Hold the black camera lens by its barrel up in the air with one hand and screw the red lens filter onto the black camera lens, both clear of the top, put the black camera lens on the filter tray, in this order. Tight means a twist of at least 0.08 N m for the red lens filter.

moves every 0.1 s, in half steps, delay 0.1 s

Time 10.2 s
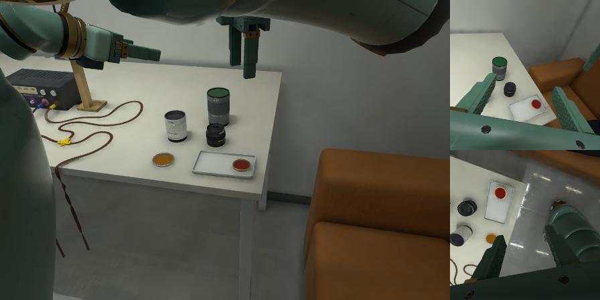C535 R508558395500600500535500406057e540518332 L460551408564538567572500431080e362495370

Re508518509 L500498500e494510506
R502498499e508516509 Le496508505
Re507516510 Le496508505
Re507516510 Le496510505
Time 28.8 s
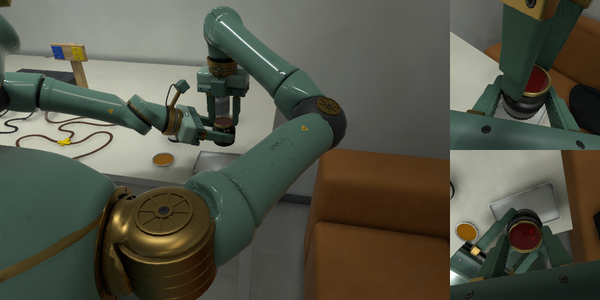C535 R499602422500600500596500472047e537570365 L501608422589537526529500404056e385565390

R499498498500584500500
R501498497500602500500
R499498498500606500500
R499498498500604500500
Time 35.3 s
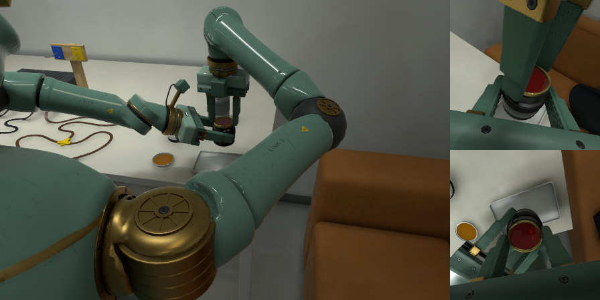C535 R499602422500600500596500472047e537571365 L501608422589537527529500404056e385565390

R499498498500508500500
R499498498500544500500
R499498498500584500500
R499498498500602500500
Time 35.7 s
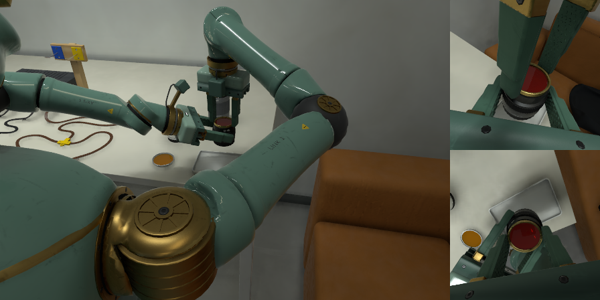C535 R499602422500600500582500442047e537568365 L501608422589537527529500404056e385565390

R499498498500604500500
R500498500500606500500
R500498500502606499500
R499498498502606499500
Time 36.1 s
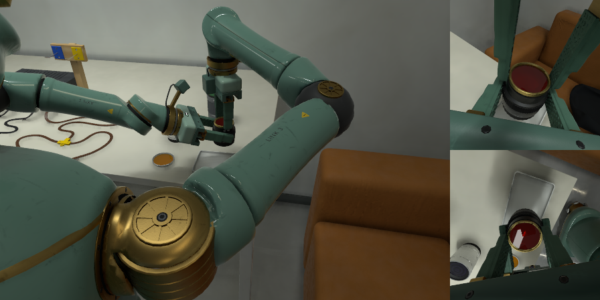C535 R499602422500600499525499403047e537563364 L501608423589537527529500404056e385565390

R501498497503604501500
R499498498503604501500
R500498500500606500500
R500498500500604500500
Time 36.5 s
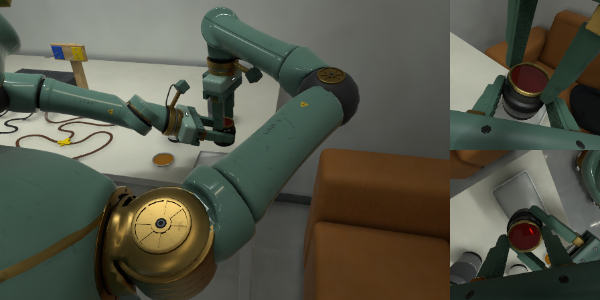C535 R499602422500600499440499420047e537555362 L501608422589537527529500404056e385565390

R501498497502606499500
R501498497502606499500
R499498498502606499500
R500498500502604499500
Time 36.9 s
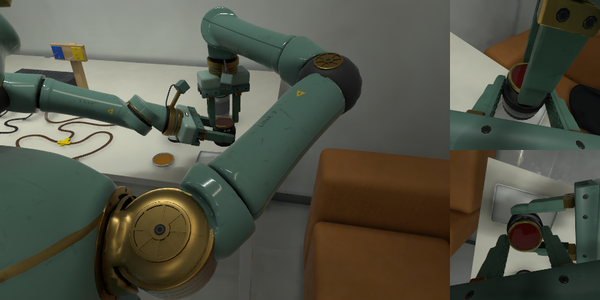C535 R499602422500600500402500479047e537551361 L501608422589537527529500404056e385565390

R500498500502604499500
R501498497500606500500
R501498497500606500500
R499498498502606499500
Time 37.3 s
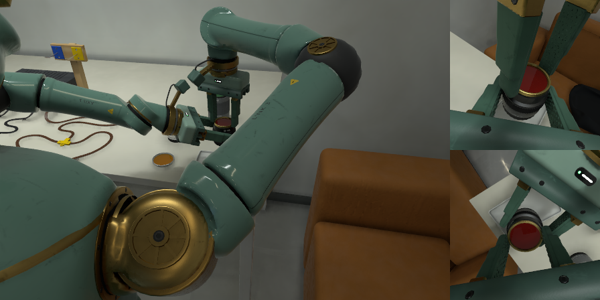C535 R499602422500600499416500555047e535545360 L501608422589537526529500404056e385565390

R500498500502606499500e495486496 L499498498500500500500
R500498500503604501500
R502500499503602501500 L499498498
R499498498500582500500
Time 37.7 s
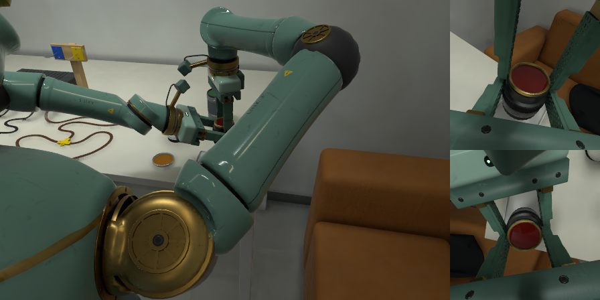C535 R499602422500600500481500598048e533541359 L501608422589538526528500404056e385565390

R499498498500558500500
R499498498503530501500
hold
R499498498500502500500
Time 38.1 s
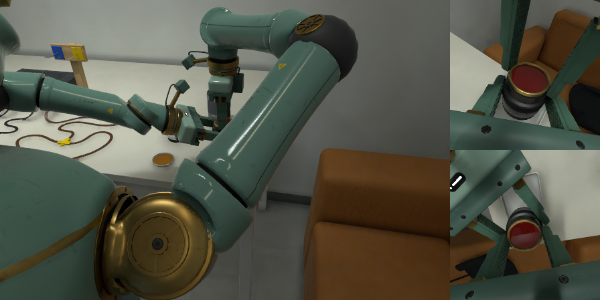C535 R499602422500600500516500599048e532537358 L501608422589537526528500404056e385565390

hold
hold
R500498500500500500521
hold
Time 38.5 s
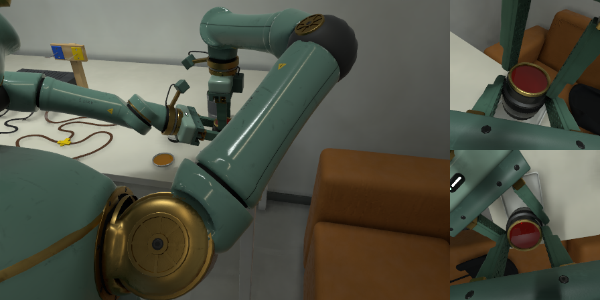C535 R499602422500600500516500599047e531537358 L501608422589538526528500404056e385565390

hold
hold
hold
R499488498 L499500498
R499476498 L499506498
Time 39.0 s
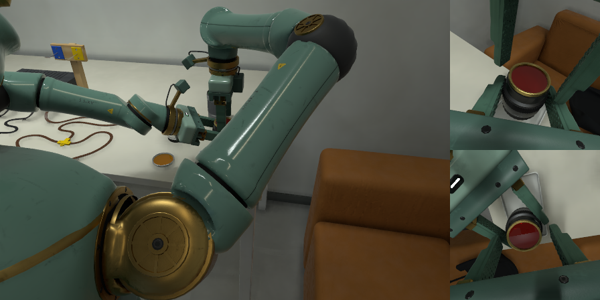C535 R499601422500600500516500599068e531537358 L501608422589538526529500404056e385565390

R499460498e503496493 L499522498
R502448496e501494494 L499538498
R515454497e502492492 L499554498
R525466498 L499562498
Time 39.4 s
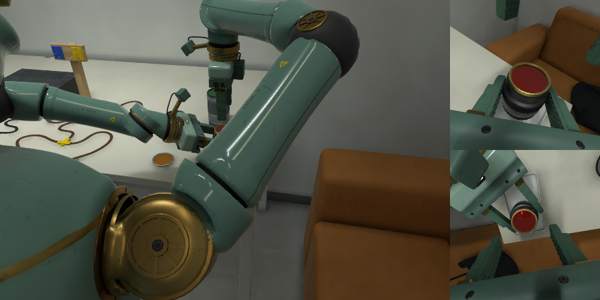C535 R500592422500600500516500599068e531535357 L501617422589538526529500404056e385573391

R539480498 L501556497
R552492495 L501542497
R558496493 L501526497
R557498496e526520485 L499516498
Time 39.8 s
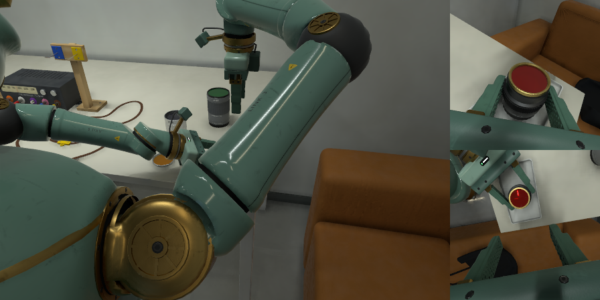C535 R509590421500600500516500599068e534536354 L501626422589538527529500404056e385581390

R553498496e526524488 L499506498
R547500495e519518489 L499504498
R531500496e512510492
R516498499
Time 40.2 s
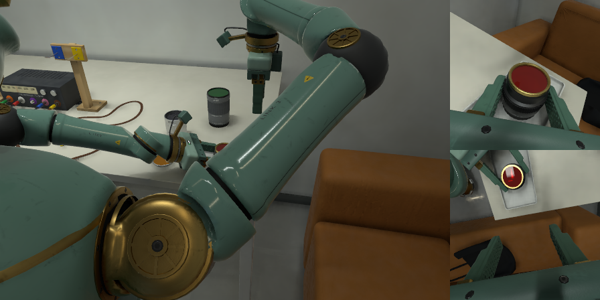C535 R520590420500600500516500599068e539540352 L501627422589537527529500404056e385584390

R507498500
hold
hold
hold
L500498500500500500500
